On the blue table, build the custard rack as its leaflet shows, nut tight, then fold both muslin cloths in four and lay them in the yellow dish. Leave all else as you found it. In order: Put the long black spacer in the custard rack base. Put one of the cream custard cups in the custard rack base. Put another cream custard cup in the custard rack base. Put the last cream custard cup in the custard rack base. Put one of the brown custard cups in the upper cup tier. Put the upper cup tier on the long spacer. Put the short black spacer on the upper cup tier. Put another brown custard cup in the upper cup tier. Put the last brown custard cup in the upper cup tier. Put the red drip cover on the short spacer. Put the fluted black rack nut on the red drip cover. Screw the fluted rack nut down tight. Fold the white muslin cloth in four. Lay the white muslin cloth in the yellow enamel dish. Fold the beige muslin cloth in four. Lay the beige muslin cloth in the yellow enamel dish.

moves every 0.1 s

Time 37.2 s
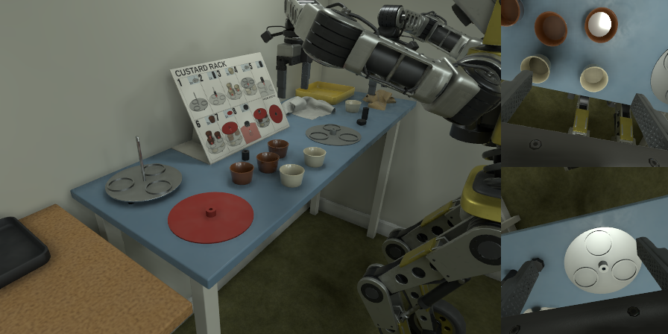C528 R603574516500600500437500422110e655531564 L529565476500600500563500578110e535522405

R500500500500500500496
R501502506500502500500
R504505516500504500492
R507507526500506500500
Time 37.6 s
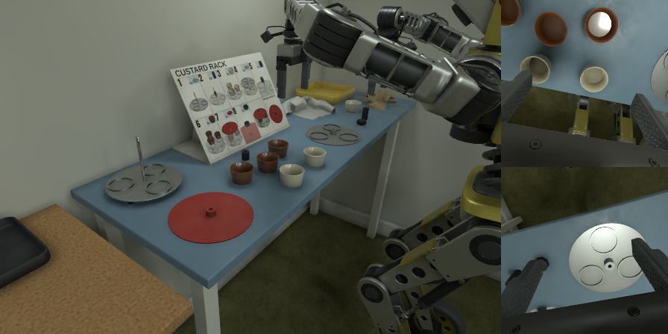C528 R604575519500600500435500424100e658533565 L529565476500600500563500578110e535522405

R508509534500509500494
R508511538500510500500
R509511538500510500494
R509511538500510500500
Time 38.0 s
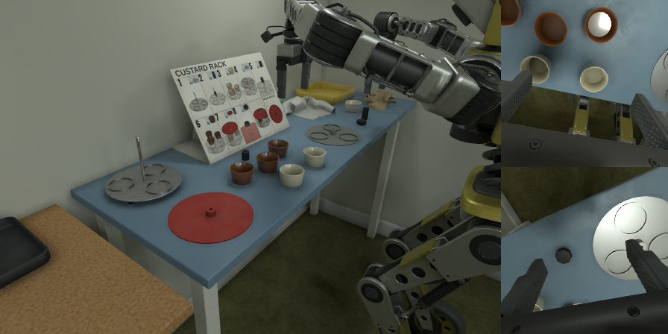C528 R609580537500600499423499436088e671538568 L529565476500600500563500578110e535522405

R509511538501510500494
R509511538501510500500
R509511538500510500494e523504499
R509511538500510500500
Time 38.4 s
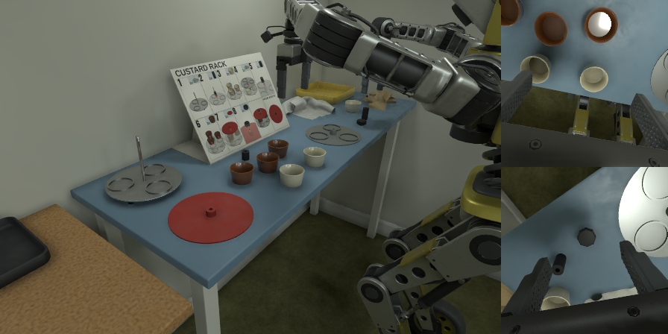C528 R613585554500600499414499448076e682541568 L529565476500600500563500578110e535522405

R509510538501510500496
R508510536500510500500
R507509532500508500500
R506507525500506500500
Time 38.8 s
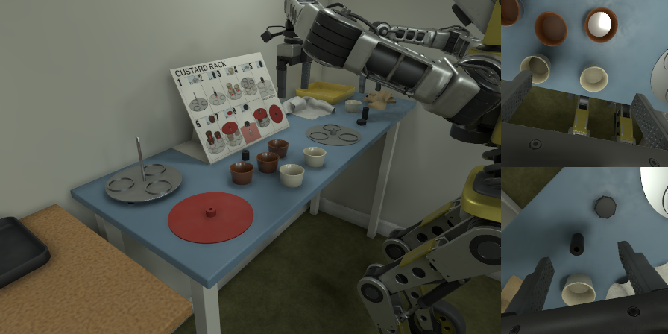C528 R617589569500600499408499460072e688544567 L529565477500600500563500578110e535522405

R504505518501505500500
R502503510
R501501503500501500497
hold
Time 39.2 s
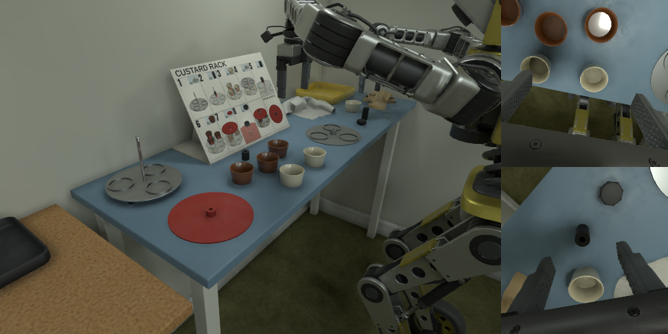C528 R618591572500600500407500464069e689545567 L529565476500600500563500578110e535522405

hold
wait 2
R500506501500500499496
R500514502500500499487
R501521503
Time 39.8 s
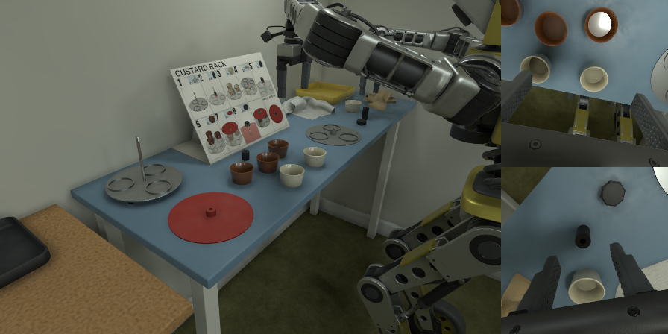C528 R618593573501600500407500464056e689545567 L529565476500600500563500578110e535522405

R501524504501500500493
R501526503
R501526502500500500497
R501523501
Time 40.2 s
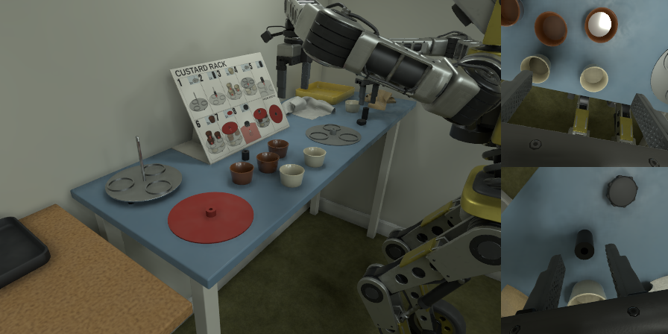C528 R618603574501600500407501464046e689549567 L529565476500600500563500578110e535522405

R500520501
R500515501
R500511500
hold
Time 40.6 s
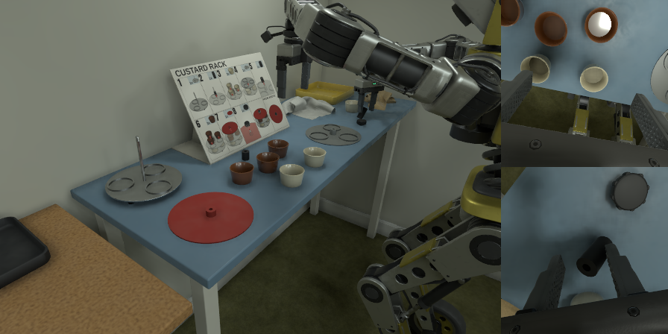C528 R618611574500600500407500464046e689551567 L529565476500600500563500578110e535522405

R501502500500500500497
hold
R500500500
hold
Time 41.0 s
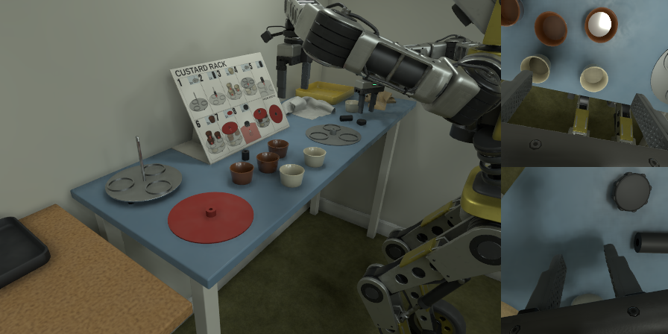C528 R618612574500600500407500464043e689551567 L529565476500600500563500578110e535522405

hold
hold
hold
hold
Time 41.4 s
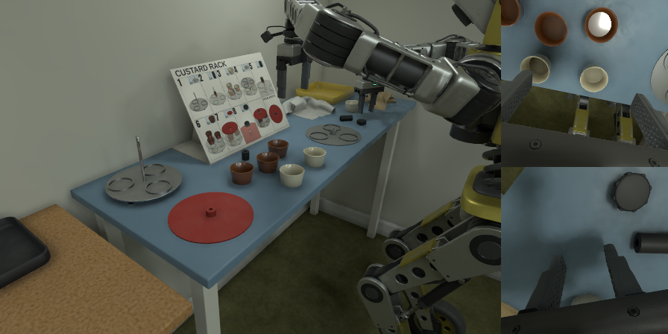C528 R618612574500600500407500464043e689551567 L529565476500600500563500578110e535522405

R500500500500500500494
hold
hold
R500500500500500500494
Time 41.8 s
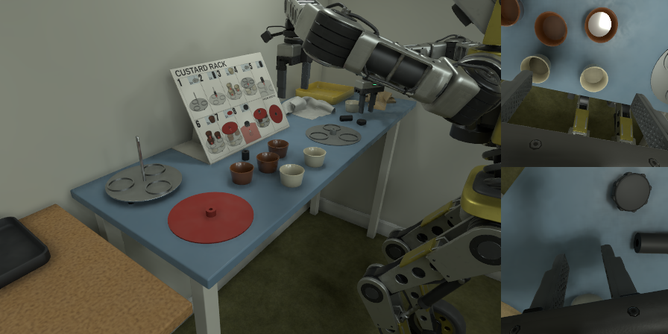C528 R618612574500600500407500464037e689551567 L529565476500600500563500578110e535522405

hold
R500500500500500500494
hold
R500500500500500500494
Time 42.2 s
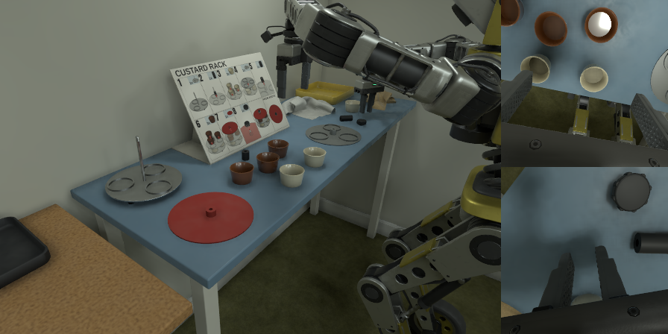C528 R618612574500600500407500464025e689551567 L529565476500600500563500578110e535522405

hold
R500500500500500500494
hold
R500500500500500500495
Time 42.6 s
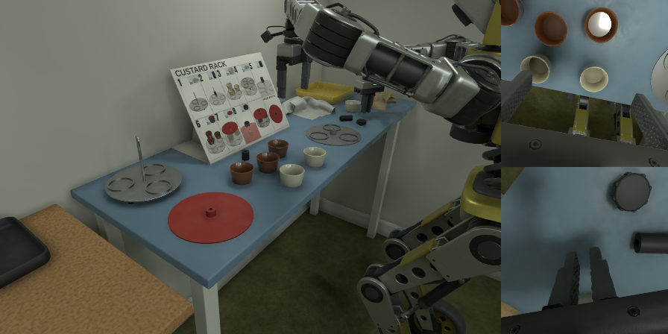C528 R618612574500600500407500464013e689551567 L529565476500600500563500578110e535522405

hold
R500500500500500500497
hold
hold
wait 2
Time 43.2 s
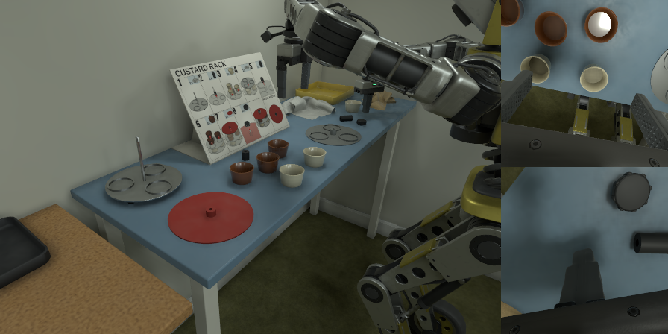C528 R618612574500600500407500464000e689551567 L529565476500600500563500578110e535522405

R498496499500504501508
R496492499499509502517
R495488499499513503500
R495486499499516504511e503494500
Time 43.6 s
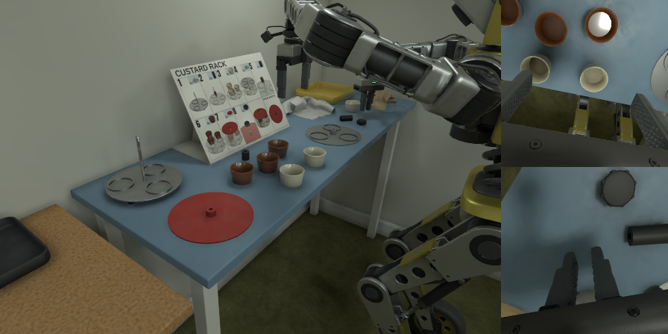C528 R617610574498600500404498472017e690550567 L529565476500600500563500578110e535522405

R493487498499516504500e502494501
R492489497498516504505e501497500
R493493497496516504500e502499500
R494497498495516505500
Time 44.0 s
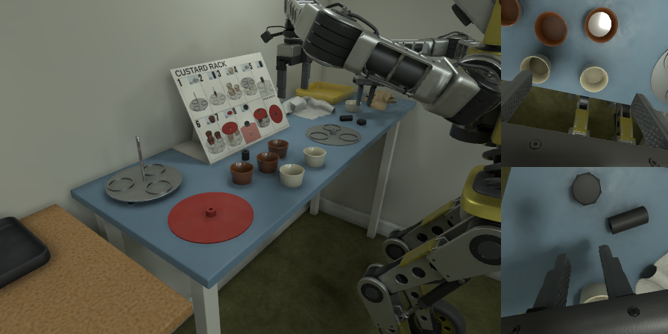C528 R614604573491600498400491500033e690549567 L529565476500600500563500578110e535522405

R495499498494515505500
R495499497493515504506
R494500497493515504500
R494500498493515505503
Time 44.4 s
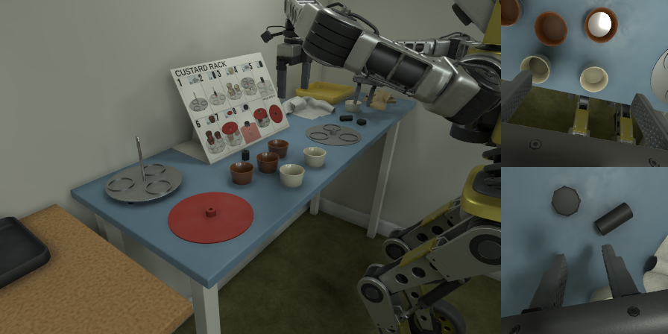C528 R611604572483598491404485525039e692549566 L529565476500600500563500578110e535521405

R494500498493515505500
R494501498493514505503
R493501498493514504500
R493501498493515504503
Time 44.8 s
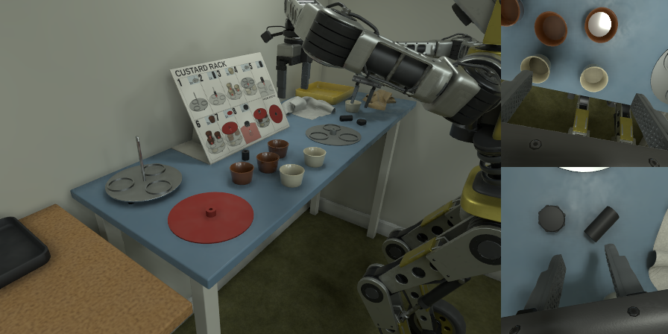C528 R608604571473595486413483547045e694550566 L529565476500600500563500578110e535521405

R494501497493515505500
R494501498494515505503
R493501498494515505500
R493501498493515504503
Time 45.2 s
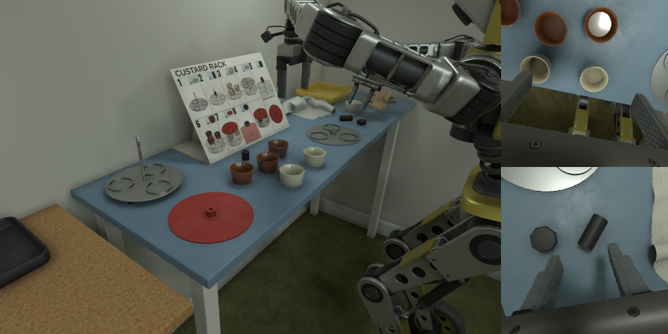C528 R605605570462591484428482568051e697551565 L529565476500600500563500578110e535521405

R494501498493515504500
R494501498493515505503
R493501498493514505500
R493501499493514505503
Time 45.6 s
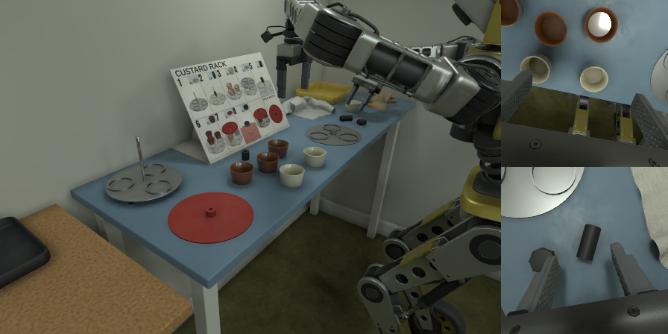C528 R602605569452586484447486584057e699552564 L529565476500600500563500578110e535521405

R494501499493515504500
R494501499494515504503
R494501499494515505500
R494501499493515505500
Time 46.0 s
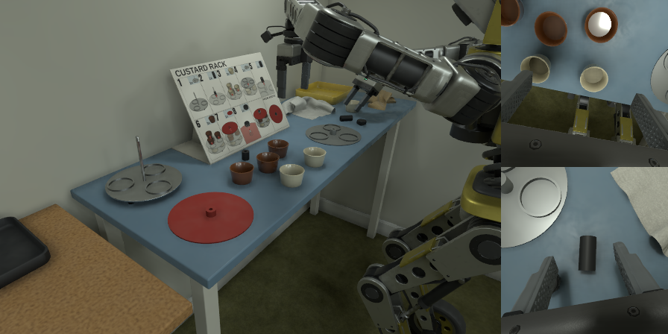C528 R600605569443581488468492595063e702553563 L529565476500600500563500578110e535521405

R495501499494513504500
R495500499495511503503
R496500500496509502500
R497500500497506502500
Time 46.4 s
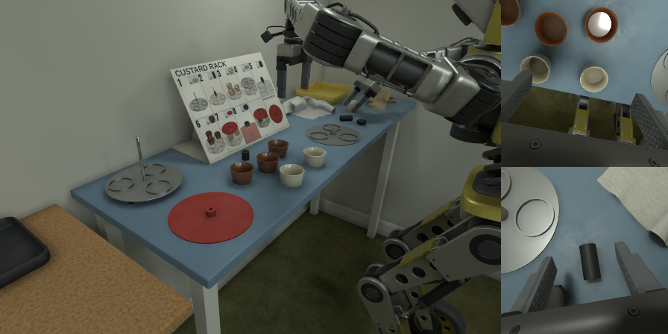C528 R598606569437577492486499599066e703553563 L529565476500600500563500578110e535521405

hold
hold
hold
R500501500500500500497
R500503500
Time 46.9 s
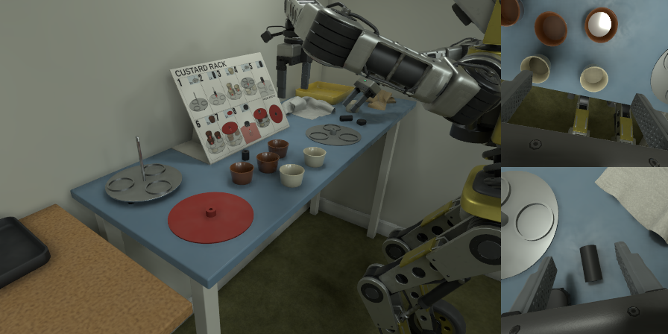C528 R597606569436577492488500599063e703553563 L529565476500600500563500578110e535521405

R500505501500500500496
R499506501
R499506500500500500495
R500505500
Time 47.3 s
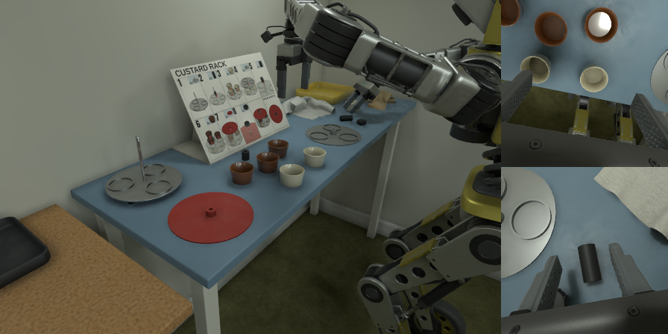C528 R597608569436577492488500599054e702554563 L529565476500600500563500578110e535521405

R500505500
R500506500
R499506500
R499505501
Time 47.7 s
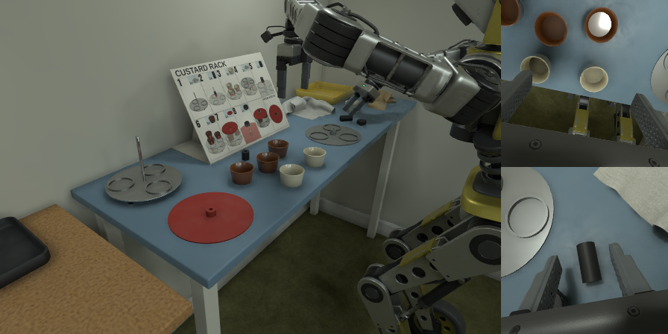C528 R597611569436577492488500599054e702554563 L529565476500600500563500578110e535521405

R500505501501500500497
R500506500e499497501
R500506499
R500505500
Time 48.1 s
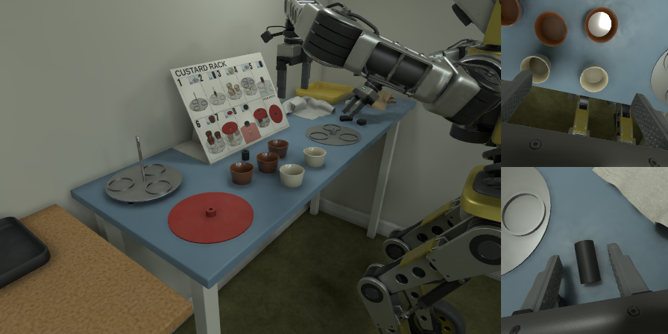C528 R597613569436577493488499599051e701554563 L529565476500600500563500578110e535522405

R501506500
R500506500
R500505500
R500505500
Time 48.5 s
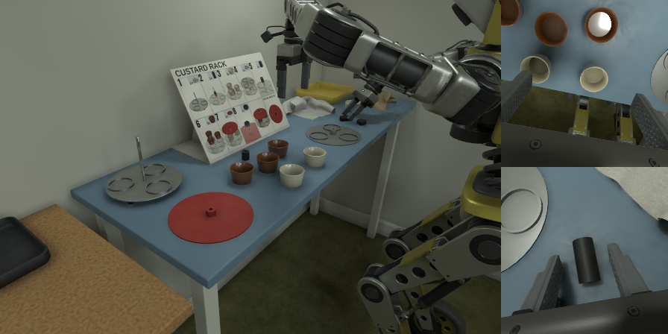C528 R597615569436577493488499599051e701554563 L529565476500600500563500578110e535522405

R500505500
R500504500
R500503500
hold
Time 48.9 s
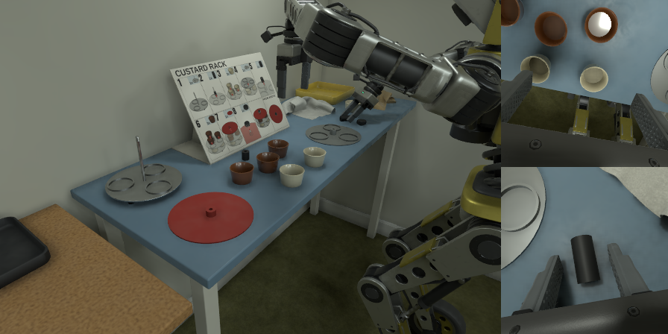C528 R597617569436577493488499599051e700555564 L529565476500600500563500578110e535521405

hold
hold
R500500500500501500493
hold
R500500500500500500493
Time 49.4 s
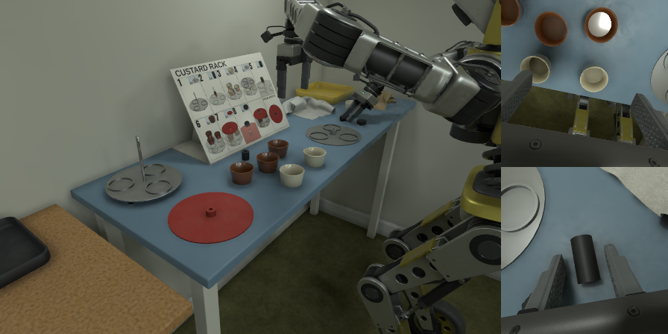C528 R597617569436577493489500599044e700555564 L529565476500600500563500578110e535522405

hold
R500500500500500500493
hold
R500500500500500500493
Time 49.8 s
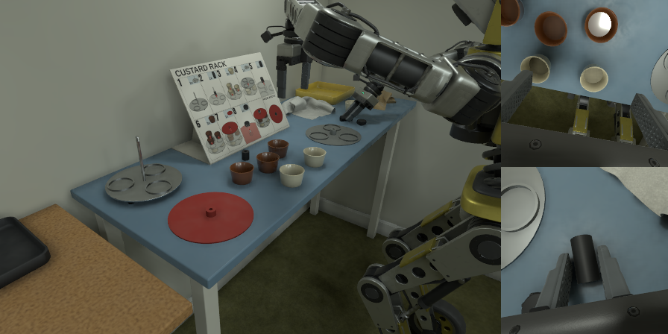C528 R597617569436577493489500599029e700555564 L529565476500600500563500578110e535522405

hold
R500500500500500500493
hold
R500500500500500500493
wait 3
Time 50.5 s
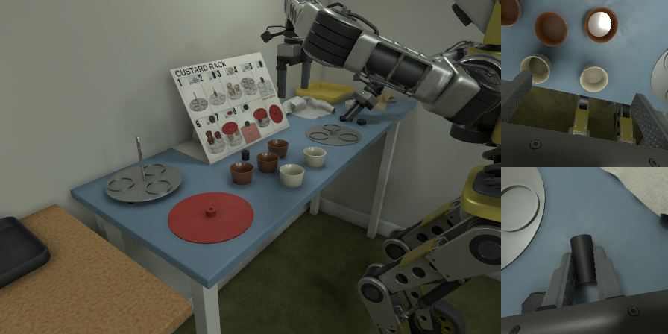C528 R597617569436577493489500599021e700555564 L529565476500600500563500578110e535522405

R500490500 L501501499
R500479500 L503502497
R499470499 L505502495500499500500
R498466498500499500500 L505502495
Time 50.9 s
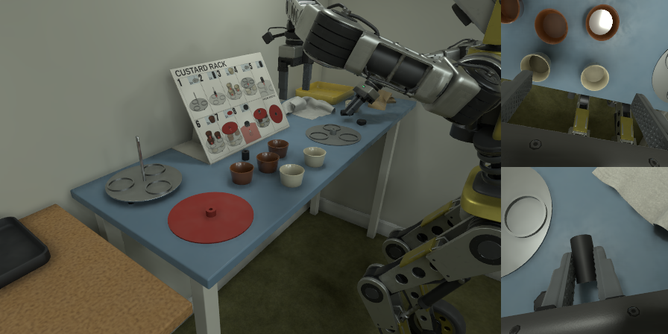C528 R597609569436577493489499599021e702553563 L530566475500600500562500578110e535522404

R497473497502495497500 L505503495500499500500
R496482495504490494500 L506503495500499500500
R496488494505488492500 L506503495500499500500
R496490494506487491500 L505502495500499500500
